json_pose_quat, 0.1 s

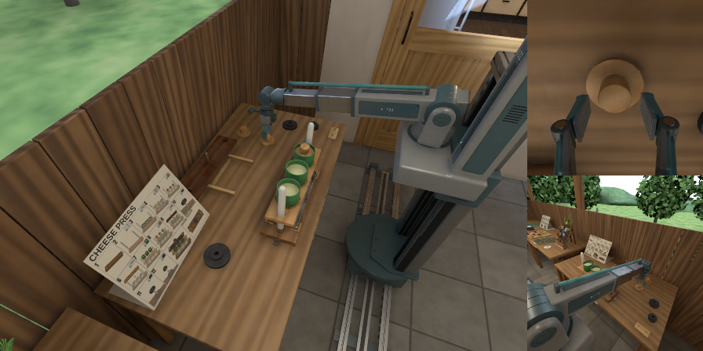R 759 -81 59, 0 0 -100, -1 -100 0, 56. Base. Camera 339 1064 1030, 25 -64 -73, -94 -35 -1
{"arm": {"position": [0.759, -0.081, 0.059], "rotation": [0.000, 1.000, -0.007, 0.000], "gripper": 0.056}, "base": [0.000, 0.000, 0.000]}

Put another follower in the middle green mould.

{"arm": {"position": [0.759, -0.081, 0.043]}}
